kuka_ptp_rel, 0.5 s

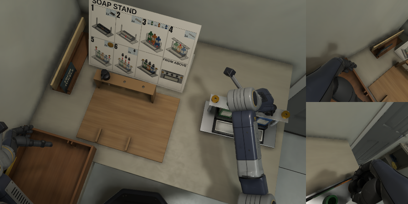R joints 49 42 -58 84 2 -92 66, 542 -387 151, 0 1 -100, 51 -86 0, 24, tips 10 27 124, 24 64 125, 7 67 125, -10 41 57, -22 41 52. L joints 39 -8 6 134 22 -98 44, 340 303 197, 36 -56 -75, -44 -81 39, 96, tips 15 12 123, 21 -106 124, 4 -106 125, -13 -107 122, -28 -104 102. Torso joints 669. Base. Camera 173 -94 1072, 35 5 -94, 11 -99 -1

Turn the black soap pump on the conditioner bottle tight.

R: PTP_REL {A1 -6.26, A2 1.68, A3 3.30, A4 -4.88, A5 -3.40, A6 -7.32, A7 11.73}
R: GRIP(8.8)
R: SET_thumb({thumb_x 3.6, thumb_y 0.8, thumb_z -0.5})
R: SET_ring({ring_x -0.1, ring_y 2.3, ring_z -1.4})
L: PTP_REL {A1 0.10, A2 -0.14, A3 0.11, A4 0.15, A5 0.15, A6 -0.02, A7 -0.13}
